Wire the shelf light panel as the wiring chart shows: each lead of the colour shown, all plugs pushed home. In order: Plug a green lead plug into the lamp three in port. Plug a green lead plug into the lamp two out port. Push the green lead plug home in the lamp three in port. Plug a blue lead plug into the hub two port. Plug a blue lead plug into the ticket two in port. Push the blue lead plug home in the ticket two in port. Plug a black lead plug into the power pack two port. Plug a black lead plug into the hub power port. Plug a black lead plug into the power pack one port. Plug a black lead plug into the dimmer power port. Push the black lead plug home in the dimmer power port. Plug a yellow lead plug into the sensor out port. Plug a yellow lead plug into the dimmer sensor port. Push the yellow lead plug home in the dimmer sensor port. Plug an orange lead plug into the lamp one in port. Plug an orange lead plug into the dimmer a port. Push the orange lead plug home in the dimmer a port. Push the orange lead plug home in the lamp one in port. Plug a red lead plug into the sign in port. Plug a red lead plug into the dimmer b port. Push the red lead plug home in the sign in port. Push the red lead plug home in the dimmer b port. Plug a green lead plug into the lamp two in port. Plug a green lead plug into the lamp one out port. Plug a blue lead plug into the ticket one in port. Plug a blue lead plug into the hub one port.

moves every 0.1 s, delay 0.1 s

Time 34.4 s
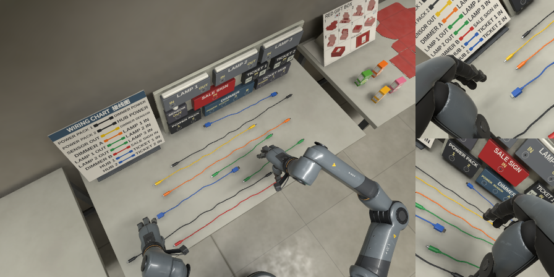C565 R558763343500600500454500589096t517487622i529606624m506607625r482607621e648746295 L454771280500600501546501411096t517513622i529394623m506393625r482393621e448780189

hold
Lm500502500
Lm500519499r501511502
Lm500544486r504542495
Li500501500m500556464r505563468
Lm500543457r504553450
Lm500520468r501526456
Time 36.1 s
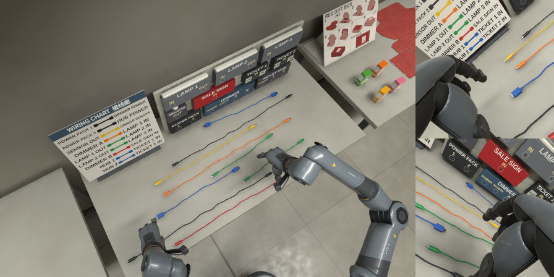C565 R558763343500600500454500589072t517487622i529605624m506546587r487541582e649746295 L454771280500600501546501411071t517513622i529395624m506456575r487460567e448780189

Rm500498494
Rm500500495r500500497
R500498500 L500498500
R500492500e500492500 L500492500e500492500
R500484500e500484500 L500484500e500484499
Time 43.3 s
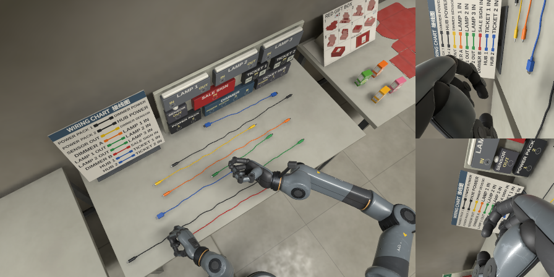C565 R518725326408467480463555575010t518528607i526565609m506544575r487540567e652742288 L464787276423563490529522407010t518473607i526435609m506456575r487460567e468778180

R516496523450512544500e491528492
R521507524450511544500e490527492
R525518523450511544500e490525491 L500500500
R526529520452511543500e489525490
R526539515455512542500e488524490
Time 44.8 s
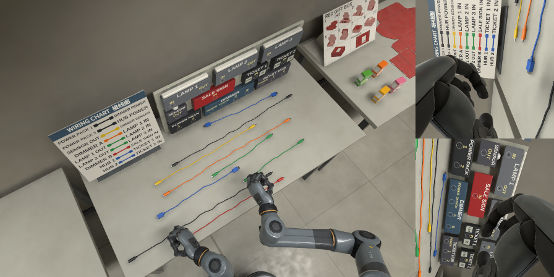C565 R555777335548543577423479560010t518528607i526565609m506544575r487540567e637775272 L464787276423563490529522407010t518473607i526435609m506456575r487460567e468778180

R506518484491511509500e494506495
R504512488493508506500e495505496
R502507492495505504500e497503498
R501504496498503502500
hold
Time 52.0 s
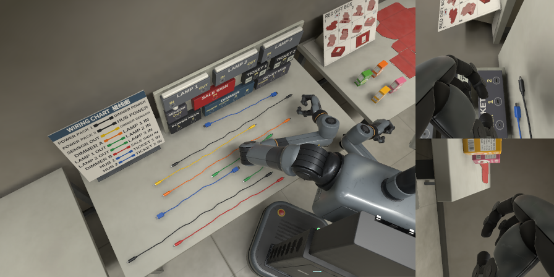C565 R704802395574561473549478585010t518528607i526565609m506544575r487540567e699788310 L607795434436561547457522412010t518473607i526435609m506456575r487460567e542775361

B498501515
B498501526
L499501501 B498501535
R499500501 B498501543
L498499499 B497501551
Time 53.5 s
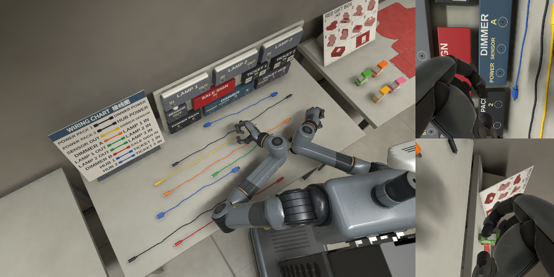C565 R627802417576561522490478597010t518528607i526565609m506544575r487540567e675788343 L526795390421561501517523404010t518473607i526435609m506456575r487460567e516775297

R500500500 B494501577
B495501573
B495501568
L501500501 B495501561
R501500500 B496501554
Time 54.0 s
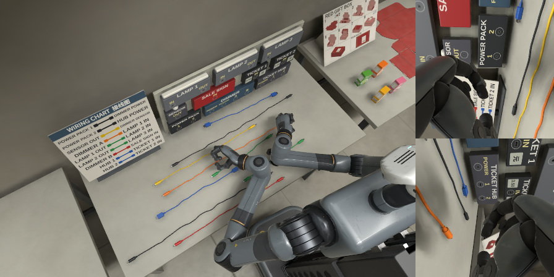C565 R593802411567561541464478591010t518528607i526565609m506544575r487540567e657788353 L502795358424561479542522412010t518473607i526435609m506456575r487460567e518775265

B497501546
B497501537
R501500501 L500500501 B497501528
B498501519
L501499501 B499501509
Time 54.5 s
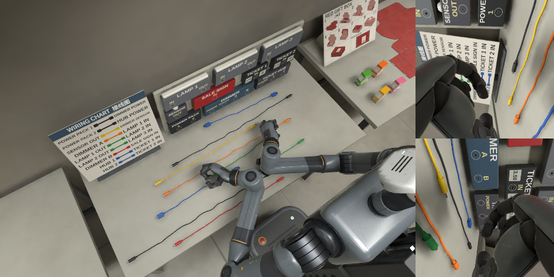C565 R575802404560561551451478584010t518528607i526565609m506544575r487540567e647788356 L493795338428561468554523419010t518473607i526435609m506456575r487460567e523775247

R501500501
hold
L501500501
R500500499
hold
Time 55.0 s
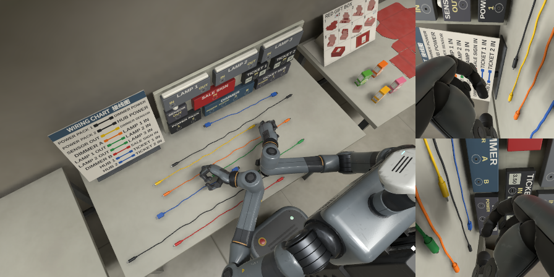C565 R575802403560561552450478584010t518528607i526565609m506544575r487540567e646788356 L493795337428561468555523420010t518473607i526435609m506456575r487460567e524775246

hold
R500502501 B500500500
R501514503500501500500
R502528504500502500500
R501534504500502500500
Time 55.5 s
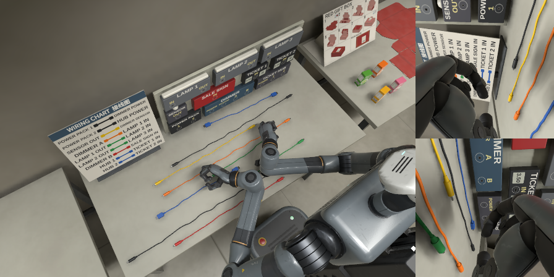C565 R575806404561561551452478585010t518528607i526565609m506544575r487540567e646788356 L493795337428561468555523420010t518473607i526435609m506456575r487460567e524775246

R500533504
R500525502
R501517500
R500508500
R500502500
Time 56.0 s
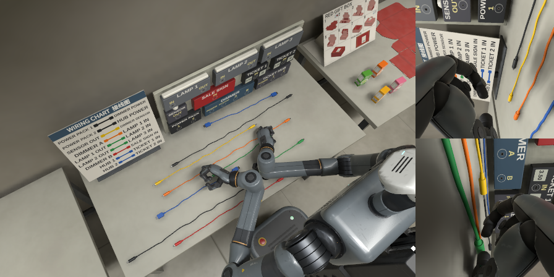C565 R575820405561561550452478585010t518528607i526565609m506544575r487540567e646789353 L493795337428561468555523420010t518473607i526435609m506456575r487460567e524775246

hold
hold
R500500499
R499501497
R499502498
R500503499
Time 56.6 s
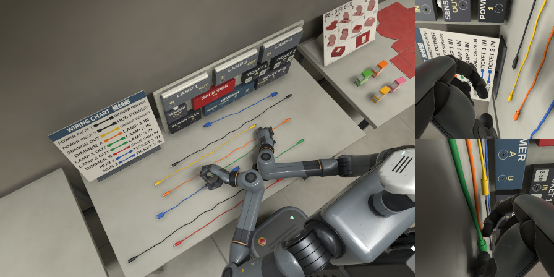C565 R575821405561561550453478585010t518528607i526565609m506544575r487540567e646789353 L493795337428561468555523420010t518473607i526435609m506456575r487460567e524775246

hold
hold
Rt500502500i500497500
Rt500504500i500495500
hold
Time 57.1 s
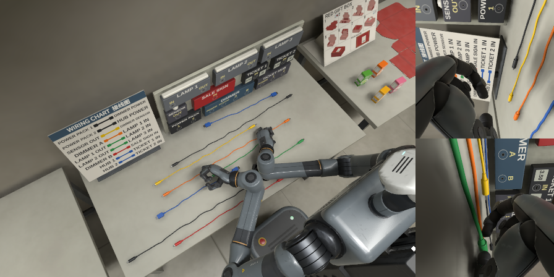C565 R575821404561561550453477585009t517529607i526565609m506544575r487540567e646789353 L493795337428561468555523420010t518473607i526435609m506456575r487460567e524775246

Ri500501500
Ri500501500
hold
Rt500497500i500498499
Rt500500499i499495498m500500499r500500499
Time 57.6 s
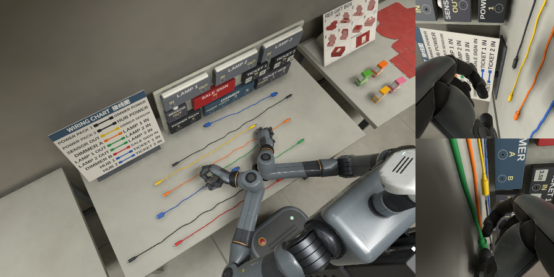C565 R575821404561561550453477585006t517532607i526565609m506544575r487540567e646789353 L493794337428561468555523420010t518473607i526435609m506456575r487460567e524775246

Rt500503501i500495500m500500501r500499500
Ri500500501r500500501
Rt500503501m500500501r500500501
Rt500502500i500501500
Rt500502500i500501500
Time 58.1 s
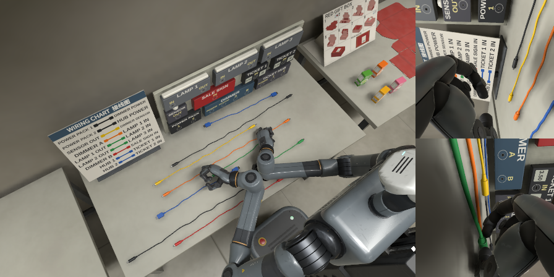C565 R575821404561561550453477585003t517535608i526564609m506544575r487540567e646789353 L493794337428561468555523420010t518473607i526435609m506456575r487460567e524775246

hold
Rt500503500
hold
hold
Rt500502500
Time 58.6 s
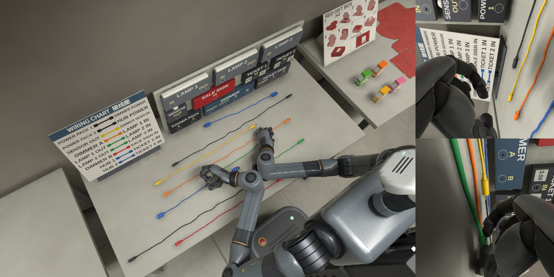C565 R575821404561561550453477585000t517538608i526565609m506544575r487540567e646789353 L493794337428561468555523420010t518473607i526435609m506456575r487460567e524775246

Rt500502500
Rt500503499
hold
Rt500503500
hold
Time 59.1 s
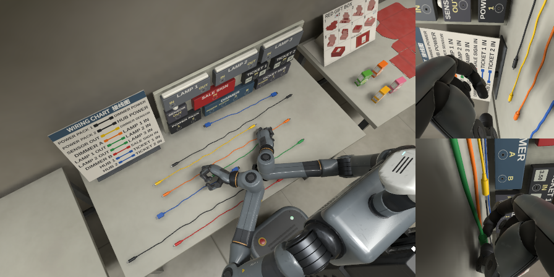C565 R575821404561561550453477585000t517540607i526565609m506544575r487540567e646789353 L493794337428561468555523420010t518473607i526435609m506456575r487460567e524775246

Rt500502500
Rt500500499i500497500m500500499r500500499
Rt501502498i500495499m500500497r500500497
Rt501504497i499493498
Rm500500497r500500497
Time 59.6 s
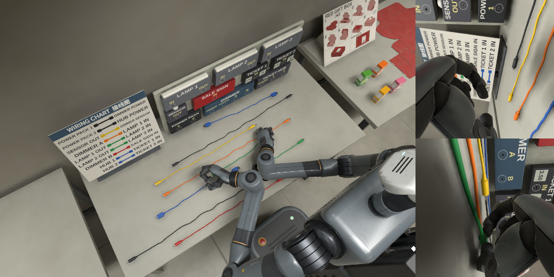C565 R575821404561561550453477585000t517542607i526564609m506544574r487540565e646789353 L493794337428561468555523420010t518473607i526435609m506456575r487460567e524775246

Rm500500497r500500497
Rm500500497r500500497
Rm500500497r500500497
R500501500t501506497i499492497m500500497r500500497
R499492498499495499500t502510494i499488494m500500497 L502501503500499500500
R497482497499490499500t503513492i499486492m500500497r500501498 L503502505
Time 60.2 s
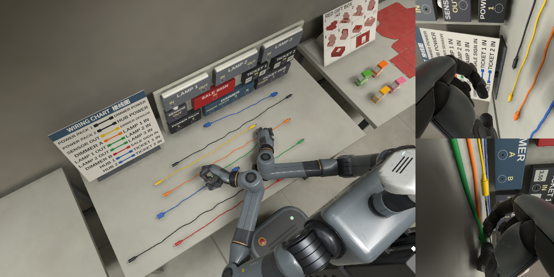C565 R575821405561561550453477585000t517542607i525564609m506544569r487540560e646789353 L493794337428561468555523420010t518473607i526435609m506456575r487460567e524775246

R495475497500486500500t502512493i499487493m500500497r500501498 L504502507500498500500
R493474496501483500500t501507496i499491496m500500497r500501498e519497513 L504503508500497500500
R493477495500481500500t501506496i499492496m500501498r500501498e520496514 L504503508500497500500
R493481495500481500500t502508496i499491496e521496513 L504503508500497500500
R492485495500481500500t502510495i499490495m500501499r500501499e520495512 L504503508500497500500
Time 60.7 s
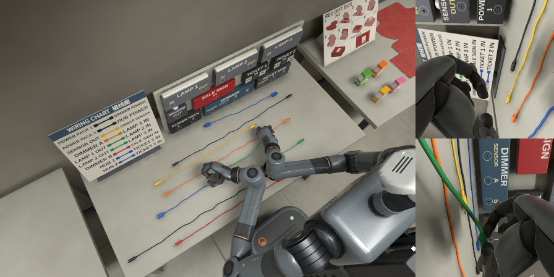C565 R571809403545561565431478569000t517541607i525563609m506544564r487542557e655788358 L495796341429561465558523422010t518473607i526435609m506456575r487460567e526778252

R492488495500481500500t503511494i499488494 L504503509500497500500
R493491495500482500500t503513492i499487493 L504504509500497500500
R493494495500482500500t503514491i499486492 L506504510500497500500
R493497495500481501500t503512493i499487493 L507504510500497500500
R493501495500481501500t502510494i499489494 L508505510500497500500
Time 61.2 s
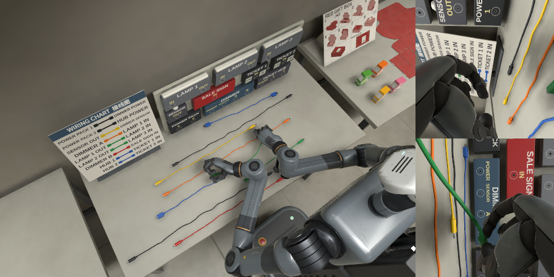C565 R566803400520561576411479540000t517541607i525563609m506545563r486543556e666785364 L497798346432561460563523426010t518473607i526435609m506456575r487460567e528781260

R493505495500481500500t503512493i499488493 L511507512500497500500
R493509495500482500500t502510494i499489494e518487514 L512507513500497500500
R494512496500484501500t503512493i499488493 L513507513500498500500
R495513498500487500500t503513492i499486492 L513508511500498500500
R497509498500493500500t503512493i499487493 L508505507
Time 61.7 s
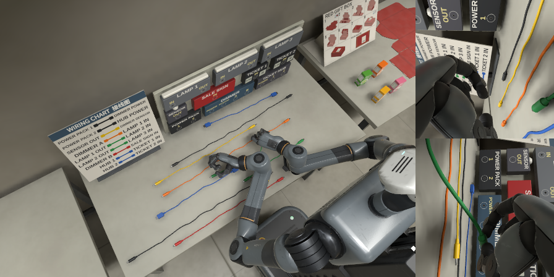C565 R561806398492561579403478508000t517541607i525563609m506545563r486543556e676779371 L503802352434561457567522429010t518473607i526435609m506456575r487460567e532784269

R499503499t502508496i499491496
Rt502506497i500493497
hold
L499502499500501499500
L497513497500505499500
